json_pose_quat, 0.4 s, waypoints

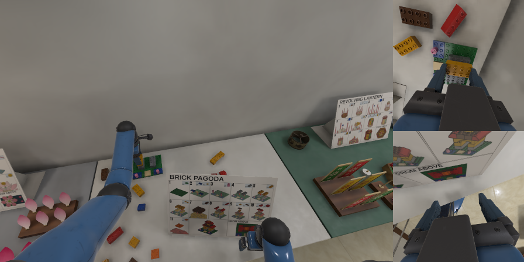R 232 -221 79, 0 0 -100, -3 -100 0, 94. L 633 311 79, 0 0 -100, 97 22 0, 56. Base. Camera 110 0 852, 68 0 -73, 0 -100 0
{"right": {"position": [0.232, -0.221, 0.079], "rotation": [0.000, 1.000, -0.015, 0.001], "gripper": 0.094}, "left": {"position": [0.633, 0.311, 0.079], "rotation": [0.001, -0.623, -0.782, 0.000], "gripper": 0.056}, "base": [0.000, 0.000, 0.000]}

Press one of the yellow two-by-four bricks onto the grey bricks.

{"left": {"position": [0.633, 0.312, 0.066], "rotation": [0.001, -0.622, -0.783, 0.000], "gripper": 0.047}}
